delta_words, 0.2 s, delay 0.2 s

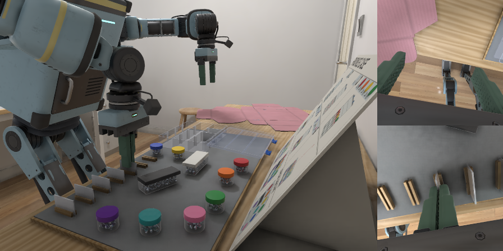R -135 225 536, -1 100 0, -43 0 -90, 1. L 74 95 1018, 5 100 -2, -44 0 -90, 90. Base. Camera 265, 0 26 97, 100 0 0

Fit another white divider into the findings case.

R right 16 up 48 away 16 close 1 B500500500
